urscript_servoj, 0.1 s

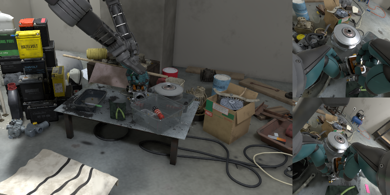R joints 45 1 -103 58 13 -68 113, 476 28 96, 0 1 -100, 94 -35 0, 4, tips 18 33 107, 18 61 108, 6 43 74, -10 40 66. L joints 57 16 -135 52 51 9 120, 477 67 59, -28 -69 -66, -89 -8 46, 17, tips 16 -24 125, 15 -68 126, 7 -45 63, -10 -43 56. Torso joints 9. Base. Camera 459 -1126 639, 4 89 -46, 100 -4 2
servoj([0.7830, 0.0182, -1.7899, 1.0192, 0.2207, -1.1788, 1.9640]) # right
rq_move(244) # right
set_thumb([0.018, 0.033, 0.107]) # right
set_index([0.018, 0.061, 0.108]) # right
set_middle([0.006, 0.043, 0.074]) # right
set_ring([-0.010, 0.040, 0.066]) # right
servoj([0.9977, 0.2770, -2.3476, 0.9118, 0.8834, 0.1502, 2.0880]) # left
rq_move(210) # left
set_thumb([0.016, -0.024, 0.125]) # left
set_index([0.015, -0.068, 0.126]) # left
set_middle([0.007, -0.045, 0.063]) # left
set_ring([-0.010, -0.043, 0.056]) # left
set_torso([0.009])
set_base([0.000, 0.000, 0.0000])

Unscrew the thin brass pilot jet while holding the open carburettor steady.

servoj([0.7758, 0.0054, -1.7841, 1.0010, 0.2178, -1.1965, 1.9770]) # right
set_index([0.018, 0.060, 0.108]) # right
set_middle([0.007, 0.043, 0.074]) # right
set_ring([-0.010, 0.041, 0.066]) # right
servoj([0.9977, 0.2757, -2.3492, 0.9100, 0.8840, 0.1506, 2.0897]) # left
rq_move(250) # left
set_thumb([0.016, -0.034, 0.123]) # left
set_index([0.015, -0.061, 0.124]) # left
set_base([0.000, 0.000, 0.0001])
